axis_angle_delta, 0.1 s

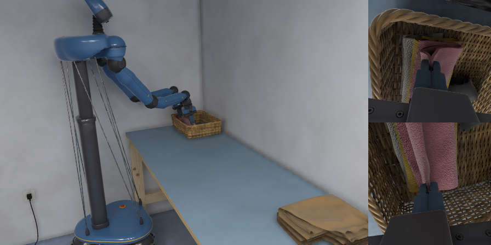R 652 -29 102, 23 -1 -97, 97 -4 23, 4. L 661 214 101, 23 -1 -97, 97 -4 23, 5. Base. Camera -343 -2194 788, 38 88 -28, 91 -41 -5

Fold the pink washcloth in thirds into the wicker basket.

right position: 0.3 0.0 -1.1; rotation: -0.05 -1.00 0.00 1.5; gripper: 0.0
left position: 0.3 0.0 -1.1; rotation: 0.11 -0.99 0.00 1.6; gripper: 0.0
base: 0.0 0.0 0.0
